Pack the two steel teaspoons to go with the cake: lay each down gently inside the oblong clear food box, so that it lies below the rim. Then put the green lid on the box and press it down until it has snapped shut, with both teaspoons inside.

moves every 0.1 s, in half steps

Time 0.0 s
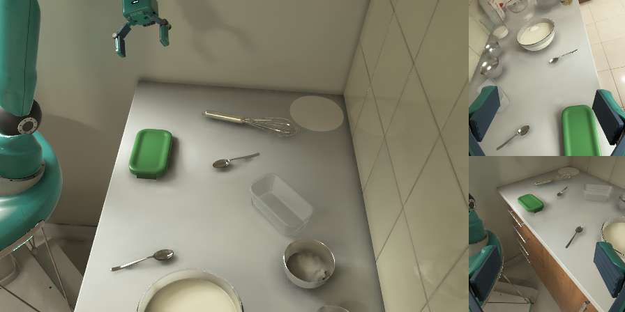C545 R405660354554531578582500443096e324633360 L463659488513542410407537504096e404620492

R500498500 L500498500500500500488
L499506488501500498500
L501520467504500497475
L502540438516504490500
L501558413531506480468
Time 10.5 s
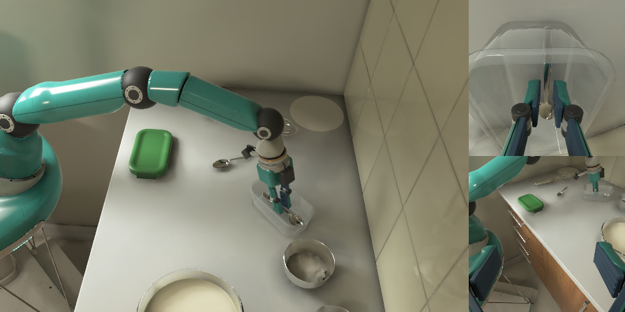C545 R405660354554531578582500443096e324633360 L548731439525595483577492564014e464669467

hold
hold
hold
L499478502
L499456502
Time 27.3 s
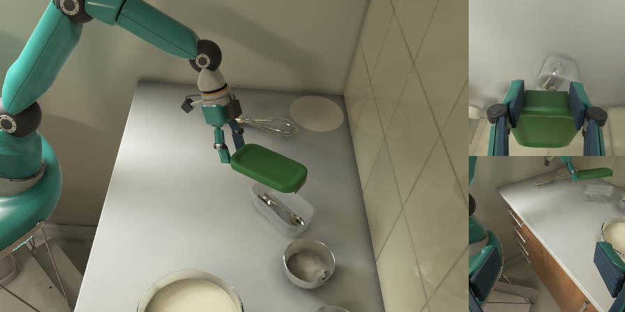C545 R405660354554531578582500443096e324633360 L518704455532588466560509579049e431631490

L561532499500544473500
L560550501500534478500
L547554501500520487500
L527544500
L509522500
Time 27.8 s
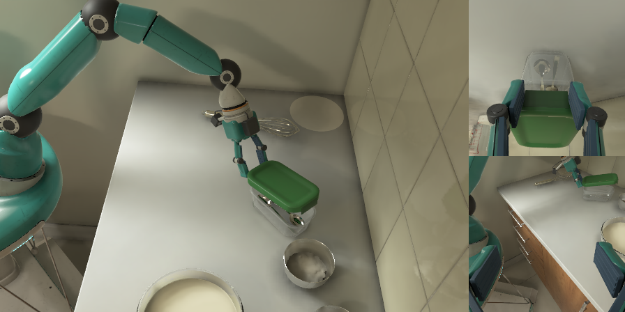C545 R405660354554531578582500443096e324633360 L531717455534584459576501565049e444640489

L502504501
hold
hold
L499508502501500498500
L498518504
L498520504499500497500
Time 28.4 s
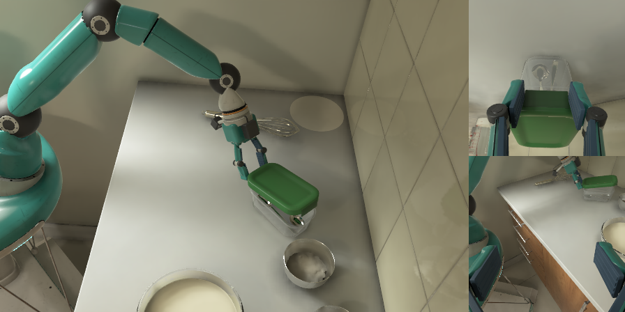C545 R405660354554531578582500443096e324633360 L531719455535584459576499565049e445641489

L499516502
L500512500
L500508500
L502504496
L503500495
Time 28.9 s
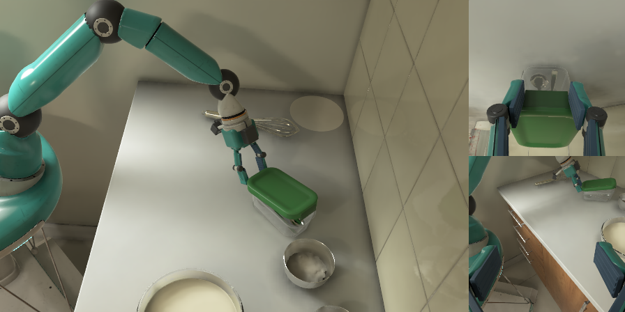C545 R405660354554531578582500443096e324633360 L531723455536584459576499565049e446642489

L505496494502500501500
L505496494504500502500
L503498495506500505500
L502500496507500508500
L501498498509500509500
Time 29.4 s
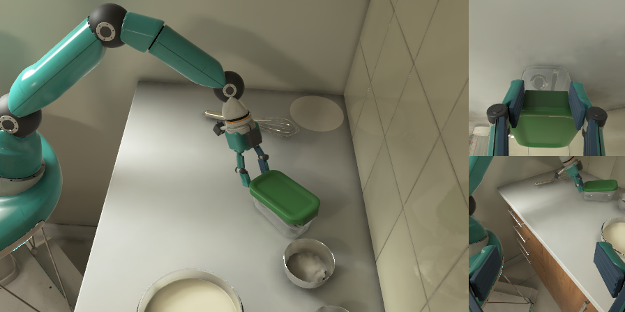C545 R405660354554531578582500443096e324633360 L532723453533587462576500565049e448644487

L503498499512500508500
L503498499510500507500
L501498498508500506500
L500496500506500505500
L499496502506500505521
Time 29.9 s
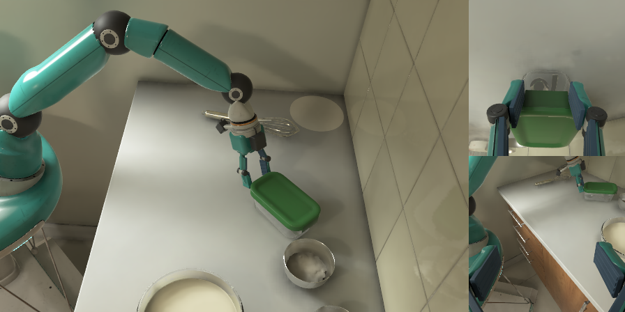C545 R405660354554531578582500443096e324633360 L533723453526592470576499565049e450646484

hold
hold
hold
hold
hold
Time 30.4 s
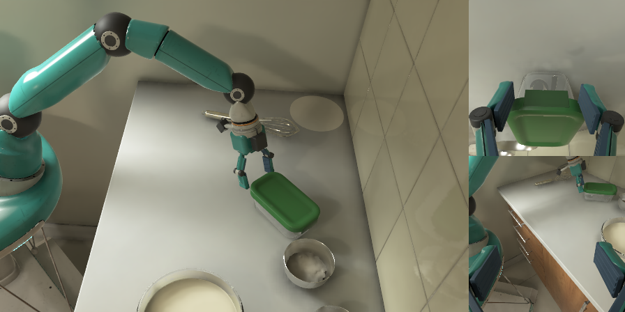C545 R405660354554531578582500443096e324633360 L533723453525593472576499565070e451647484

hold
hold
L498474499
L503450495500496500460
L526438471506482496460
L553444444512470495460
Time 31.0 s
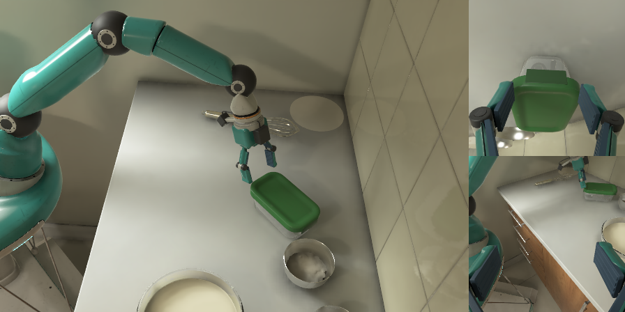C545 R405660355554531578582500443096e324633360 L535714451528593475572497569068e450646481

L568464427513464493460
L568488427509462491460
L550514447506474492460
L526530471503488495467
L512532490
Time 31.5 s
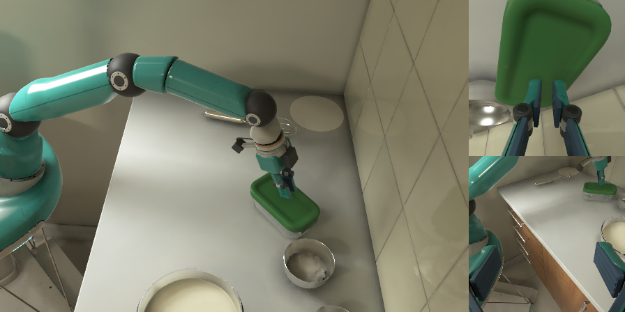C545 R405660354554531578582500443096e324633360 L549714435537592490552488585004e459659465

L503524499501498498500
L500518500
L500516500
L499520502
L499526502
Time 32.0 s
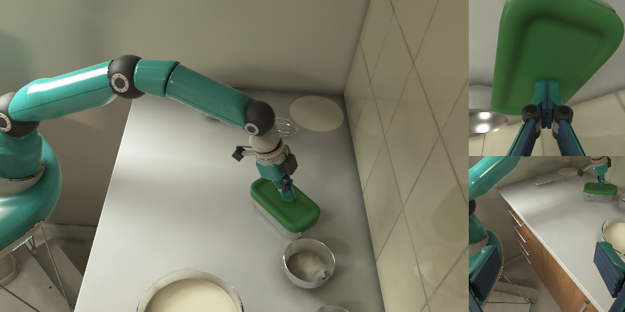C545 R405660354554531578582499443096e324632360 L550717435539592491551487585000e460660465

hold
L500524500
hold
hold
L500498500
L497470501500502504540
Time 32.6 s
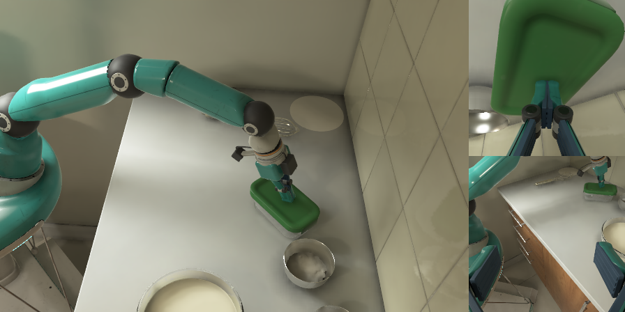C545 R405660354554531578582500443096e324633360 L549717435538592491551487585000e460660465

L482428504499502502540
L459396510500500500540
L438398516500500500540
L432420519500500500540
L443444516500500500540
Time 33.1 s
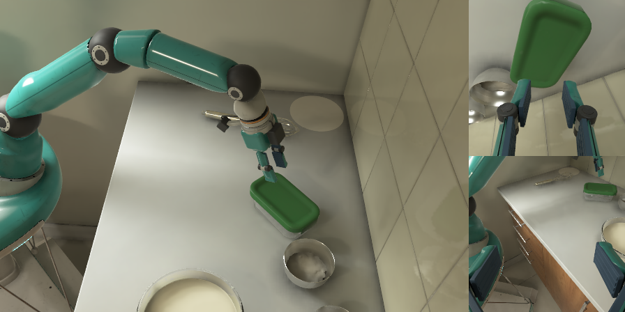C545 R405660354554531578582500443096e324633360 L538696438538592491551487585041e449645470

L458462512499500502540
L477480506499500502540
L493492501500500500529
L500498500
hold
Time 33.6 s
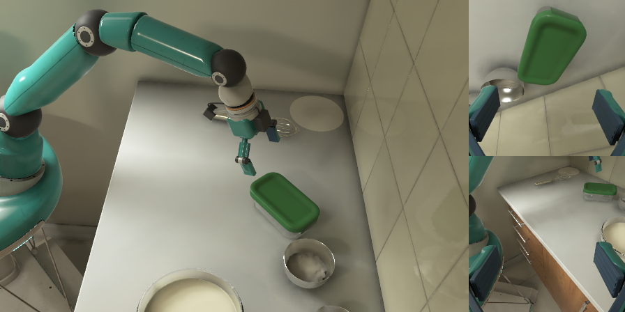C545 R405660354554531578582500443096e324633360 L533691439538592490551487585096e444639473

hold
hold
hold
hold
hold
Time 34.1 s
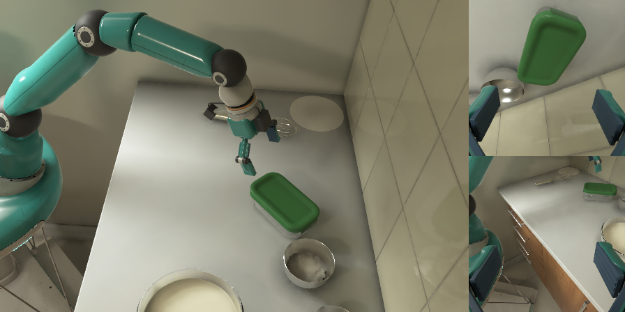C545 R405660354554531578582500443096e324633360 L533691439538592490551488585096e444639473

hold
hold
hold
hold
hold
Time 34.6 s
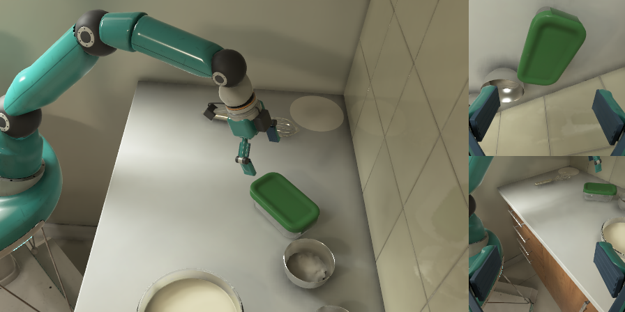C545 R405660354554531578582500443096e324633360 L533691439538592490551488585096e444639473

done
